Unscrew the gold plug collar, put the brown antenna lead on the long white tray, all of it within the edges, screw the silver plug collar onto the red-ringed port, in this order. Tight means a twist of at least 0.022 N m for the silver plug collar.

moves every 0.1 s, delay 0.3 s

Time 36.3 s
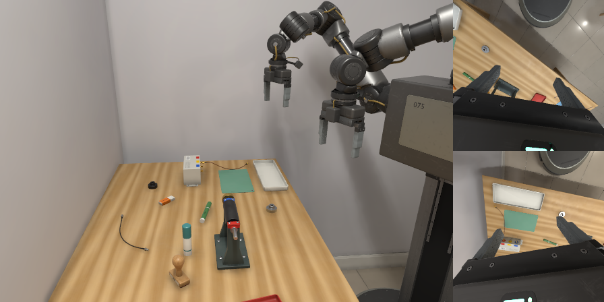C521 R548576575500600500548500412110e598500614 L578586475500600500548500412110e639496448

hold
R500497500 L500497500
R500491500e500491500 L500491500e500491500
R500482500e500482500 L500482500e500482500
R501474500e500475500 L501474500e500475500
R501470500e502473498 L501470500e502474500
R501472499e502474498 L501472500e502475500
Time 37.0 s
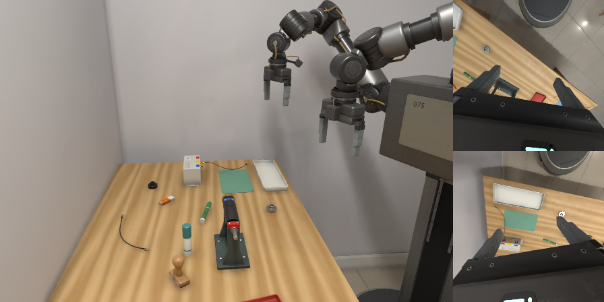C521 R548574575500600500548500412110e598499614 L578584475500600500548500412110e640495448

R500475499e501476499 L500475499e501476500
R500478500e500478500 L500478499e500477500
R500479500e499479501 L499479500e499478500
R500484500e497481503 L500484500e497480499
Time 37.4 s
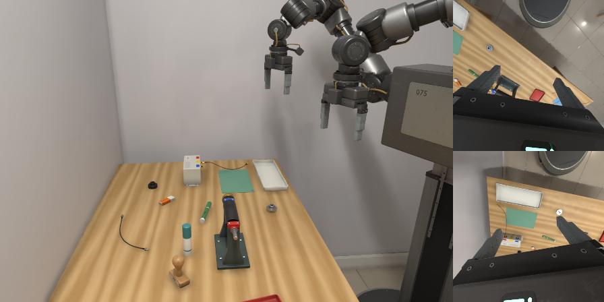C521 R548562575500600500548500412110e599487613 L578572475500600500548500412110e640483448

hold
hold
hold
hold
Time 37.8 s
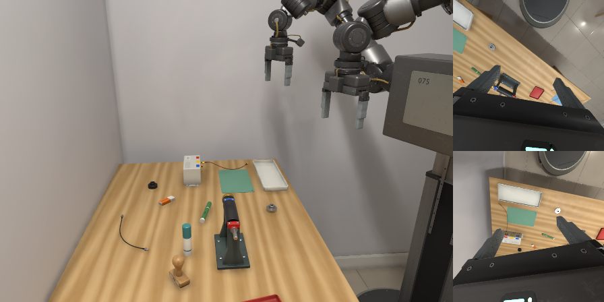C521 R548556575500600500548500412110e598481614 L578566475500600500548500412110e640477448

L500499500
hold
Le497502496
Le493505490
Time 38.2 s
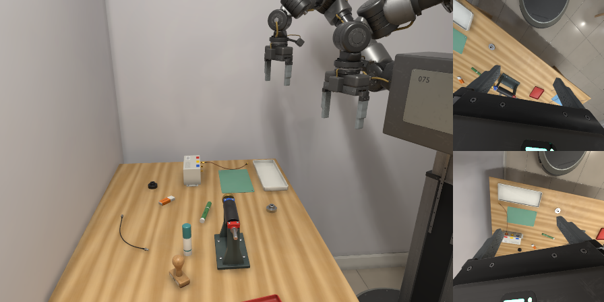C521 R548557575500600500548500412110e598480614 L578566475500600500548500412110e639476448

Le490509486
Le489511486
Le488513487
Le489512489
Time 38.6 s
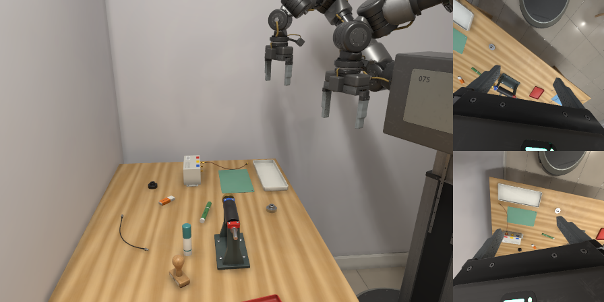C521 R548556575500600500548500412110e598480614 L578566475500600500548500412110e638477446

hold
hold
hold
hold
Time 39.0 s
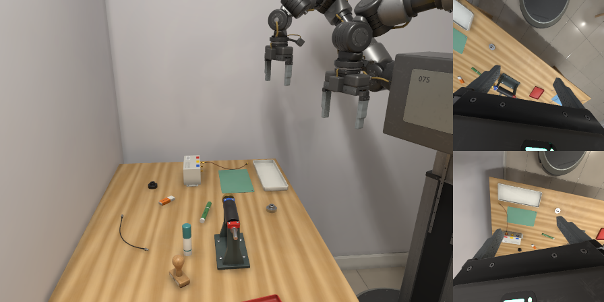C521 R548556575500600500548500412110e598480614 L578566475500600500548500412110e634481441

B505500502
B514500508
B527500515
B538501521
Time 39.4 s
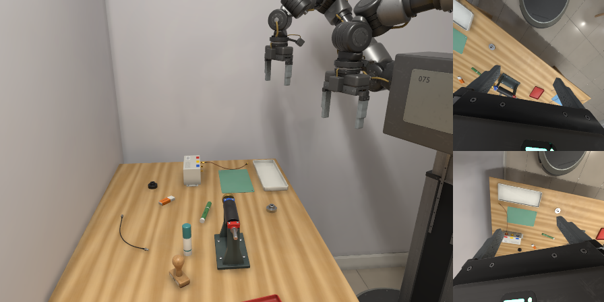C521 R548556575500600500548500412110e597480614 L578566475500600500548500412110e633482440

B549501526
R496501496 B557502531
B564502534
L500500498 B567502535
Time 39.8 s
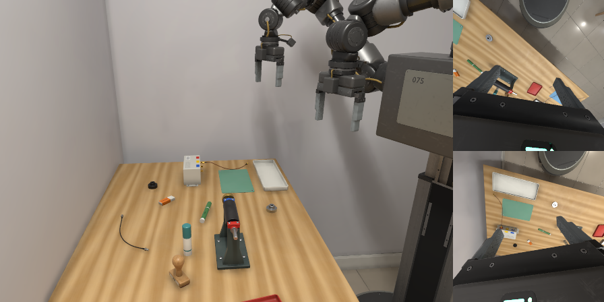C521 R532556560500600500553500415110e579480602 L568566462500600500553500415110e625482430

B569502536
R500500499 B568502537
B565502535
B560502532
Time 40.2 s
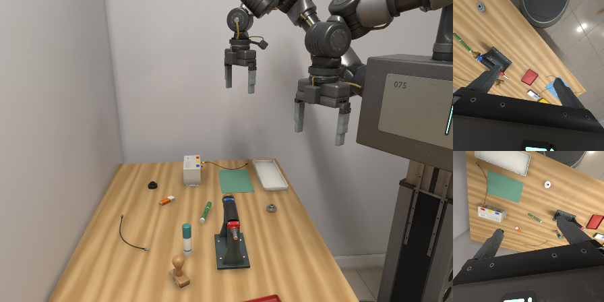C521 R508556534500600500560500420110e556480583 L552566439500600500560500420110e614482416

B552502528
B542501522
B532501516
R503498504 B519500510
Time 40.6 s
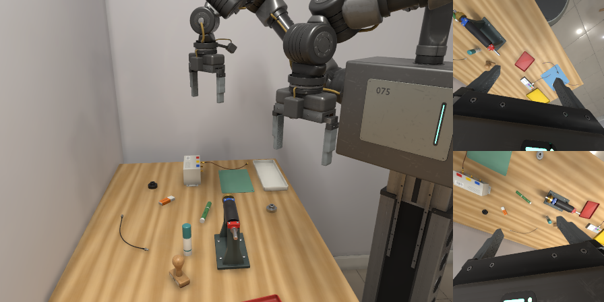C521 R484557502500600500568500426110e526480555 L537566412500600500568500426110e601482395

hold
hold
R503499503
hold
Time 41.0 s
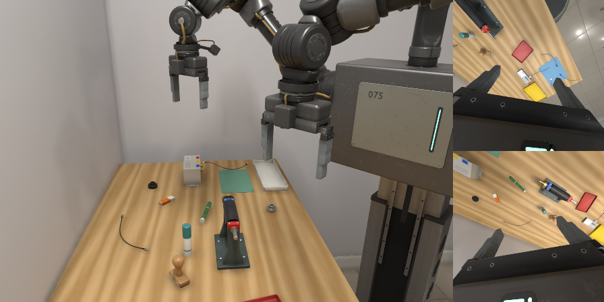C521 R475557488500600501571500429110e512480540 L532566400500600500571500429110e596482383

hold
L498501498
hold
hold
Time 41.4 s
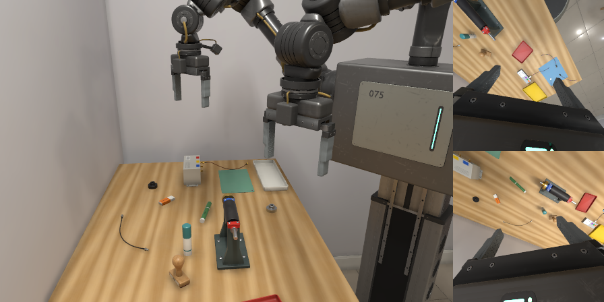C521 R476556489500600500571500429110e512480540 L533566401500600500571500429110e595482383

hold
hold
hold
R501514519499487500460e507505517
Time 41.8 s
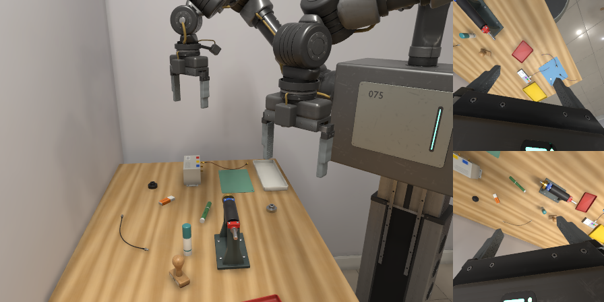C521 R475556489500600500571500429110e512480540 L532566401500600500571500429110e595482383

R503528540498473500460e511515536
R505537555497465500460e514523548
R505537557497464501460e517522544
R504537556497464502460e519523542
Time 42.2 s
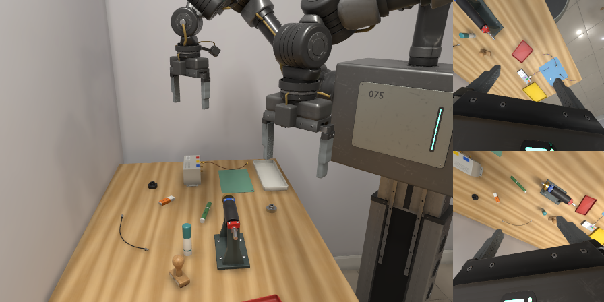C521 R476561495500600499581499441104e514482546 L532566400500600500571500429110e595482383

R504536553498465502460
R505536552498465502468
R505536554499465502500
R505536555498465503500
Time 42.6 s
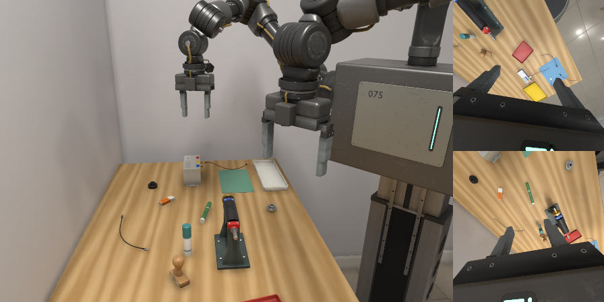C521 R477574514500600495598499479054e519489559 L532566401500600500571500429110e595482384

R504536556498465503500
R504536556498465504500
R504536555498465504500
R504535555498465504500
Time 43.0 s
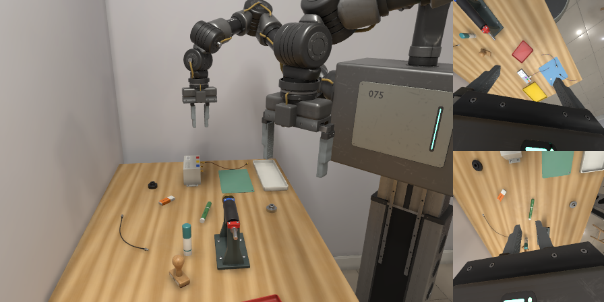C521 R479590536501600491595502531030e529501575 L532566401500600500571500429110e595482383

R504535555498466504500
R504536556498466505500
R504536555498466505500
R504536555498465505500
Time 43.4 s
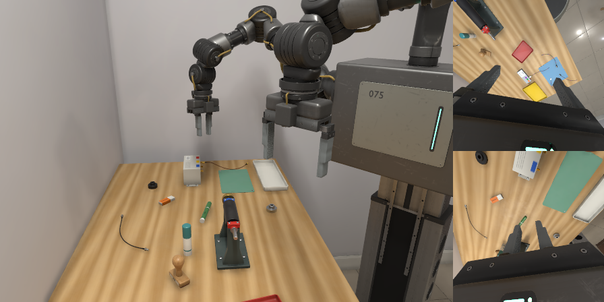C521 R480602555501599488575507566030e533505579 L532566401500600500571500429110e595482383

R503535555498465505500
R502536555498466506500
R501537553497468506500
R497540547496473505500
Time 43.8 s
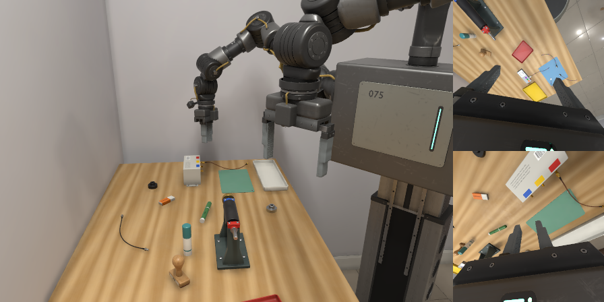C521 R482616575502599485538514592030e533509582 L532566401500600500571500429110e595482383

R493542539495480504500
R489540528494489503500
R488533517495496501500
R492520508497499500500
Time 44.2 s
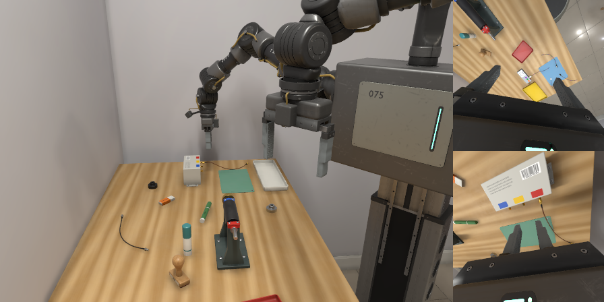C521 R481631595502598480498520598030e527519582 L532566401500600500571500429110e595482383

hold
R500500500
hold
hold
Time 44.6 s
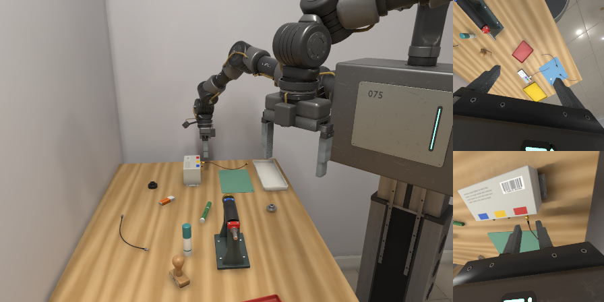C521 R478642601503597474492526596030e518534582 L532566401500600500571500429110e595482383

hold
R498505499495500500494
R496509497491500500500
R495512496489500500494
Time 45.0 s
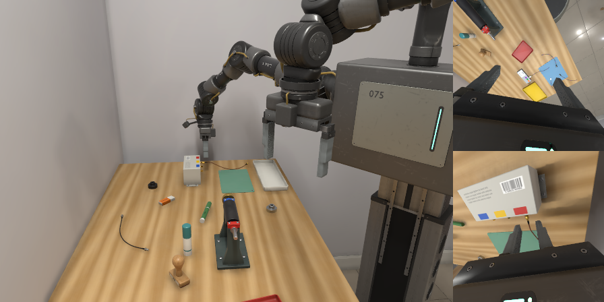C521 R478642601503597474492526596030e518534582 L532566401500600500571500429110e595482383

R495511497491500499494
R497511496
R499510495498500500494
R501506496
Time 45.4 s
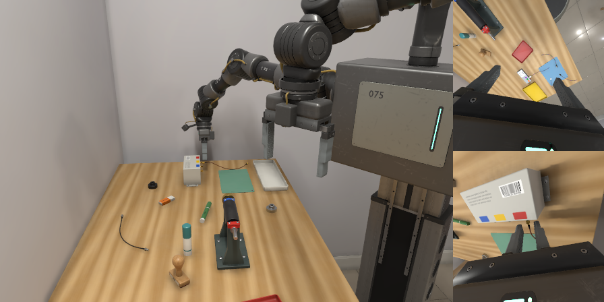C521 R476646600503593463492537592018e516543581 L532566401500600500571500429110e595482383

R501502499500500500496
hold
R500500500500500500497
hold
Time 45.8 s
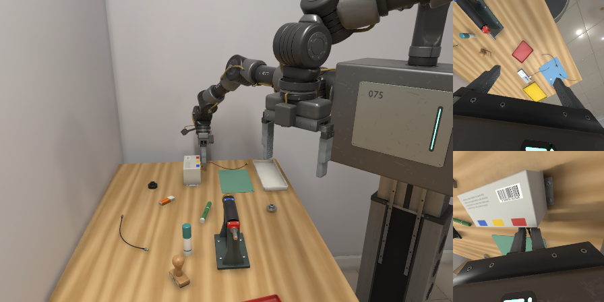C521 R476649599503592461492539592008e515546581 L532566401500600500571500429110e595482383

R500500500502500500500
R501501501511501501500
R501501501522501502500e507469502
R501501502533500503500
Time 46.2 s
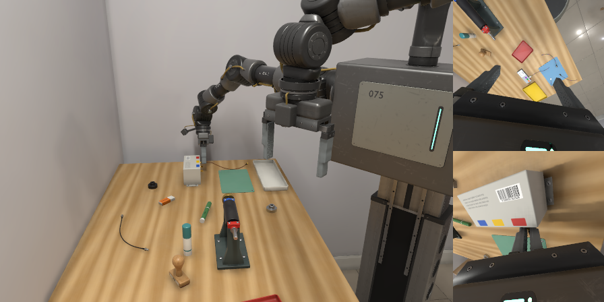C521 R476649599503592461492539592007e515546581 L532566401500600500571500429110e595482383

R500501502540499502500
R500501502545500502500
R500501502546500503500
R500500502542500503500
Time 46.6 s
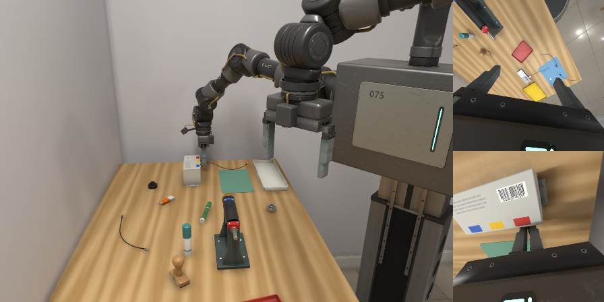C521 R476649599500600492492508599007e517537581 L533566401500600500571500429110e595482384

R500500502533499503512
R500500501512500501500
R501501500489500499500e511493507
R502500500469501497500
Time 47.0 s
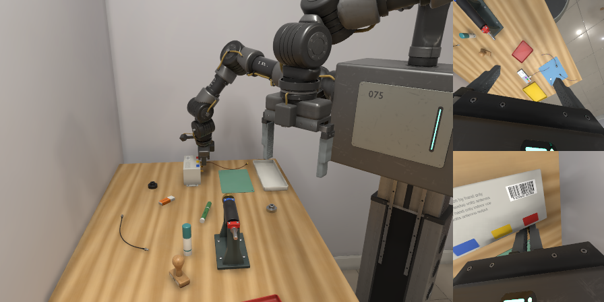C521 R476649600496587549493451587007e511534577 L532566401500600500571500429110e595482384

R502501498458500497500
R500500497453499497500
R499499496453499498494
R499499497457499498500
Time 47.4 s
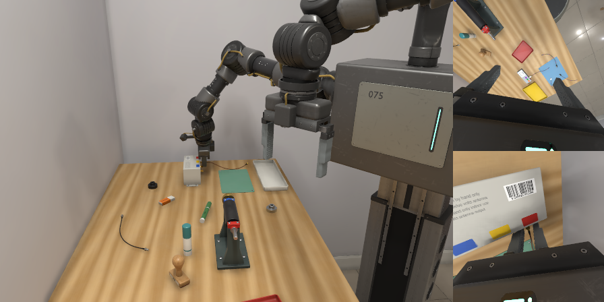C521 R476649600499596527493473596019e514532579 L532566401500600500571500429110e595482384

R500499498464500498500
R500498499479499498500
R500499499501500500496e503500502
R500499499521500502500
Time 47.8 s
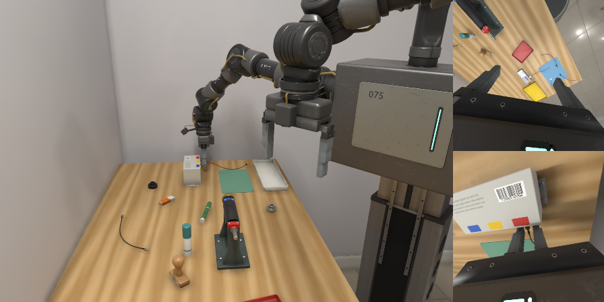C521 R476649599502596472492528596013e516540581 L532566401500600500571500429110e595482384

R501499502536500503497
R501499502543500503500
R501499503545500503500
R501498502544500503500
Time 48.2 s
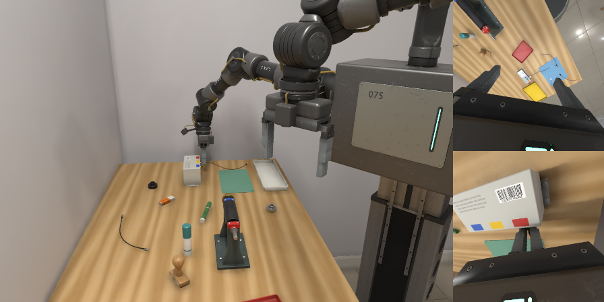C521 R476649599501598482492518598007e517539582 L532566401500600500571500429110e595482384

R501498501540500503497
R500498501530500502512
R501498500506500500500
R501500499482500499500e517488511
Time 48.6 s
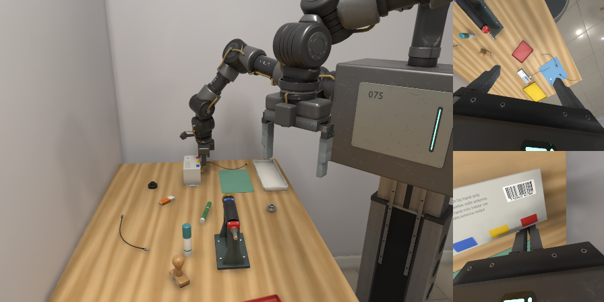C521 R476649600496589546493454589007e510534576 L532566401500600500571500429110e595482384

R502500499465500498500
R501501498456499497500
R500500498452499497500
R498499497453499497494
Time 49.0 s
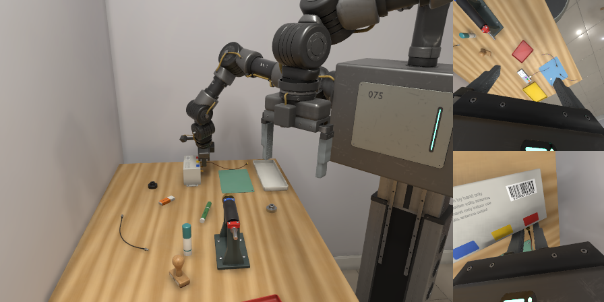C521 R476649600497590543493457590019e510535576 L532566401500600500571500429110e595482384

R499498497459500497500
R500498497467499498500
R501499498486499499495
R501499499507500501500e503491501
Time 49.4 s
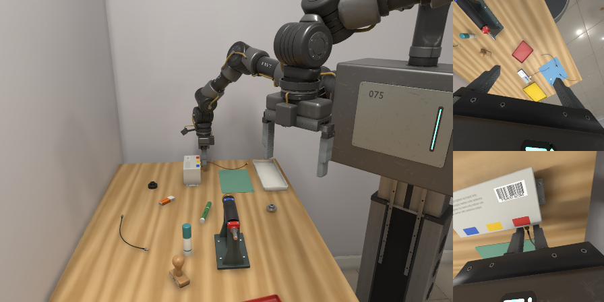C521 R476649599501599485492515599019e517535581 L532566401500600500571500429110e595482383

R500500502527501502497
R500500502538500503500e506466499
R500499502544500503500
R500499502545500503500
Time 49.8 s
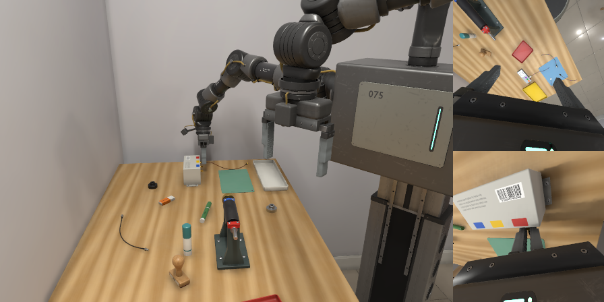C521 R476649599502596474492526596007e516541581 L532566401500600500571500429110e595482384

R500498502543500503500
R500498502538499503500
R500498501523499502512
R501499499499500500500
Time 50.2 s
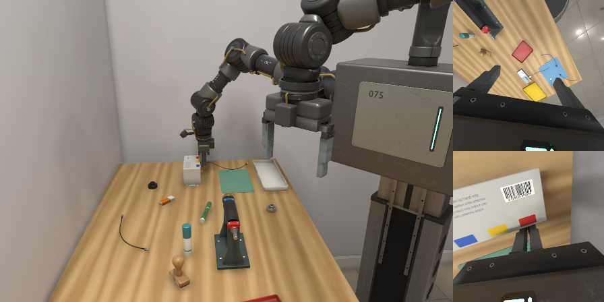C521 R476649600498595531492469595007e515532579 L532566401500600500571500429110e595482383

R501500498476501498500
R502500499461500497500e530480518
R500501498454500497500
R499500497452500497500
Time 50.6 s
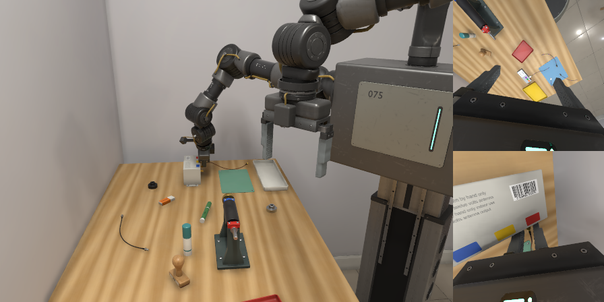C521 R476649600497589546493454589019e510534576 L532566401500600500571500429110e595482384

R499499497455499497494
R499498497461499498500
R500498497471499499495
R500499498492500500496
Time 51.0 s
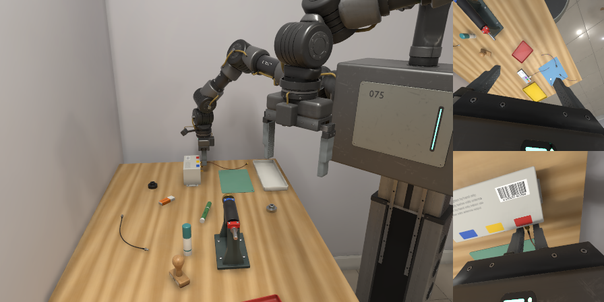C521 R476649600501600496493504600019e516533580 L533566401500600500571500429110e595482383

R501500500513500501497e504484501
R501500502530500502500
R501500503539500503497
R501499503545500503500
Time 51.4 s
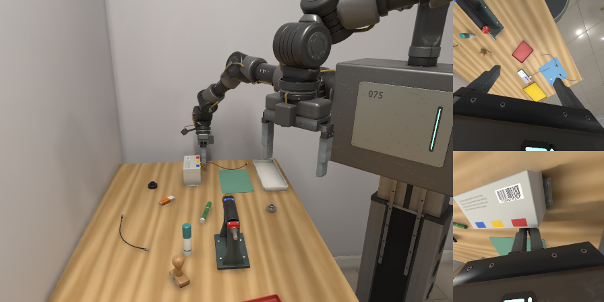C521 R476649599502595468492532595008e516543581 L532566401500600500571500429110e595482383

R501499502546500503500
R501498502542500503500
R501498501536499503500
R501498500524499502500
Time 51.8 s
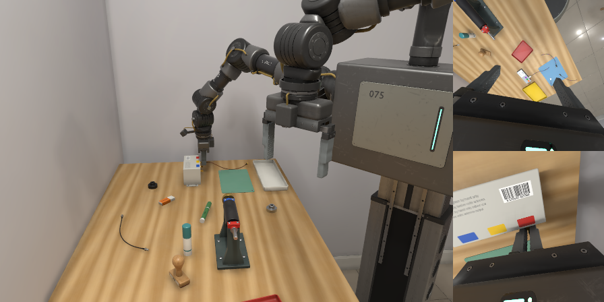C521 R476649600498596528492472596007e514532579 L532566401500600500571500429110e595482383

hold
hold
hold
hold
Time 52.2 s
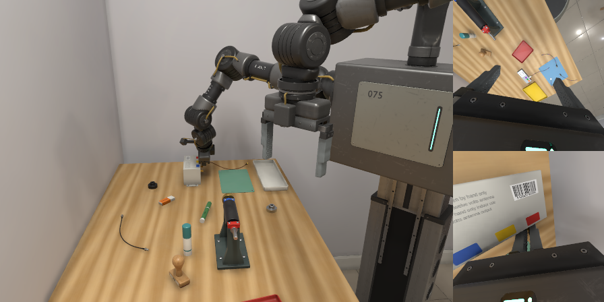C521 R476649600495580560493440580007e507538574 L532566401500600500571500429110e595482384

R502499499488501498512
R503500498476501497500e524478515
R502500498463500497500
R501500497457500497500
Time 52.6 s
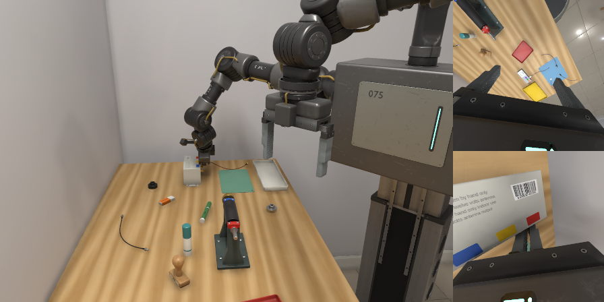C521 R476649600495580560493440580007e506539574 L532566401500600500571500429110e595482383

R499499498453500497500
R499499497453500497494
R499499497459499498500
R499498498466499498494
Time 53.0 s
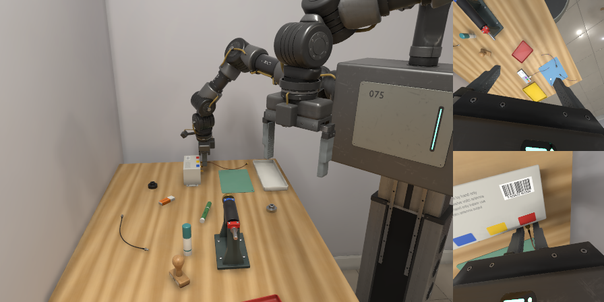C521 R477649600500600509493491599019e516532580 L533566401500600500571500429110e595482383

R500498499483499499496
R500499499505500501500e504496502
R500500501525500502497
R501499502537500503500
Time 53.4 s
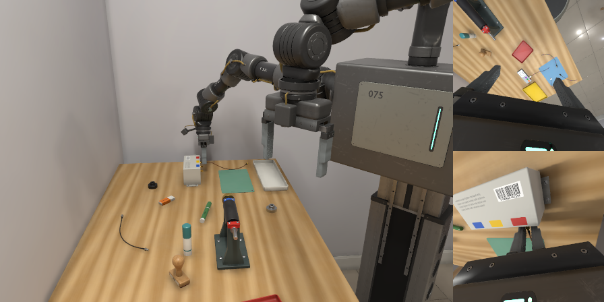C521 R476649599503594466493534594009e516541581 L532566401500600500571500429110e595482383

R501499502543500503500
R501499502546500503500
R501498502544499503500
R501498501538499503500
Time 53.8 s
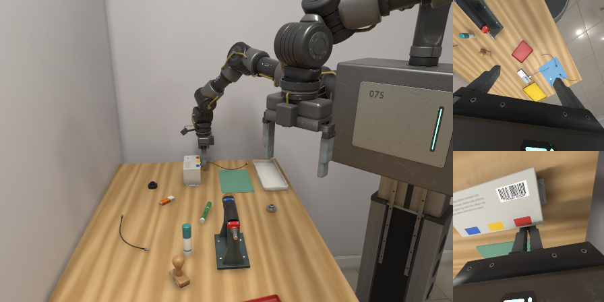C521 R476649599500600499492501600007e517535581 L533566401500600500571500429110e595482383

R500498500525499502512
R501499499501500500500
R501500498478500498500
R501500498462500497500e529479517
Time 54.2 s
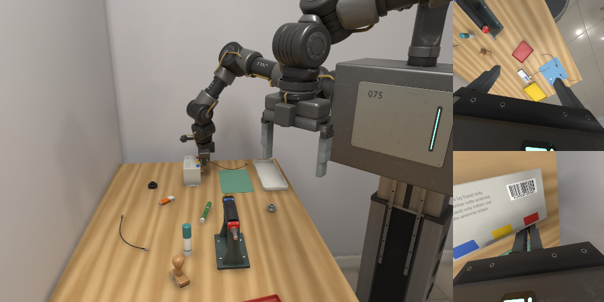C521 R476649600496584555493445583007e508537575 L532566401500600500571500429110e595482384

R500500498455500497500
R499500497452500497500
R499499497454500497494
R499498497461499498500
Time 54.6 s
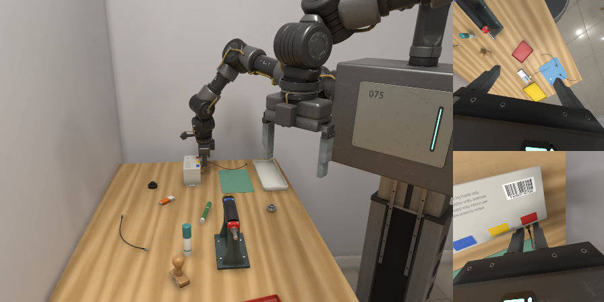C521 R476649600499596527492473596019e513532578 L533566401500600500571500429110e595482383

R500498498470499498495
R501499499490500500500
R501499501511500501497e505487502
R501500502530500502500
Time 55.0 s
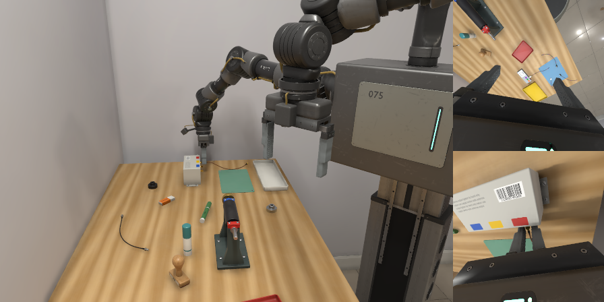C521 R476649599503595468492532594008e516542581 L532566401500600500571500429110e595482383

R501499502539500502500
R501499502544500503500
R501499502546500504500
R501498501543500503500
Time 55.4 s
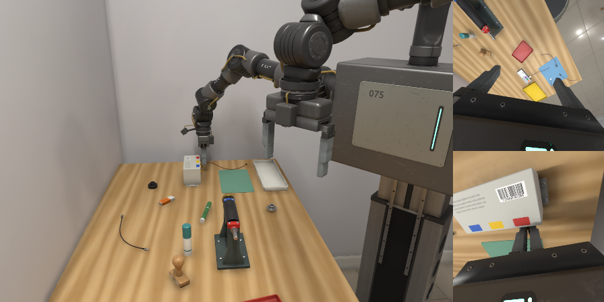C521 R476649599501599489492511599007e517537581 L533566401500600500571500429110e595482383

R501498501537500503512
R501498500518499501500
R501499499494499500500
R502500499472500498500
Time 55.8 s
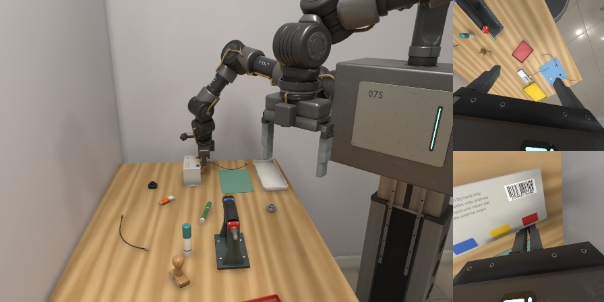C521 R476649600496586551493449586007e509536576 L532566401500600500571500429110e595482384

R501501499459500497500e528483517
R500501498454500497500
R499500497452500497500
R499499497456500497494
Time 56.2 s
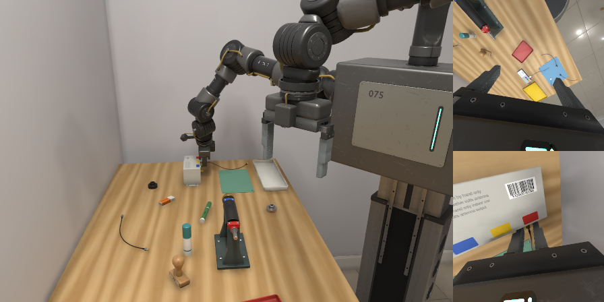C521 R477649600498593537492463593019e511533577 L532566401500600500571500429110e595482383

R499498497463499498500
R500498498476499499500
R500499499498500500496
R500500500518500501500
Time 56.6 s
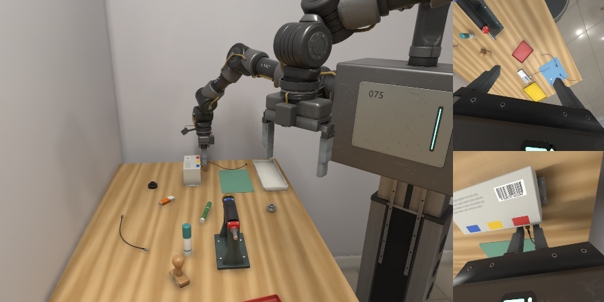C521 R476649599502598479493521597014e516536581 L532566401500600500571500429110e595482383

R501499501534500502497
R501499502541500503500e500470495
R501499502546500503500
R501498502546500503500
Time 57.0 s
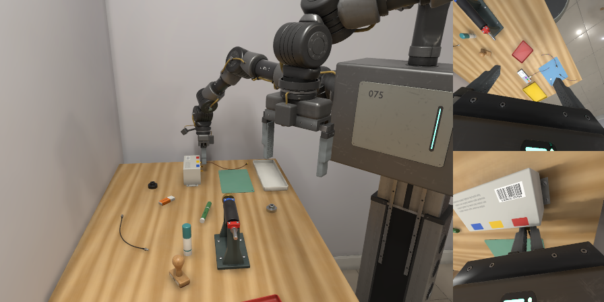C521 R476649599502598480492520598007e516539581 L532566401500600500571500429110e595482383

R501498501541499503497
R500498500530499503512
R501499499508499501500
R501499499485500499500
